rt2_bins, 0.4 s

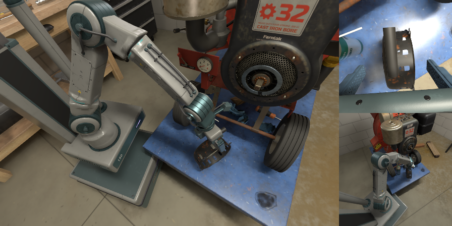R 565 92 200, 22 12 -97, 73 -67 9, 110. Base. Camera 580 -220 775, -31 54 -78, 94 32 -15

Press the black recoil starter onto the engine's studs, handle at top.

0 124 117 124 128 147 128 0 128 128 128
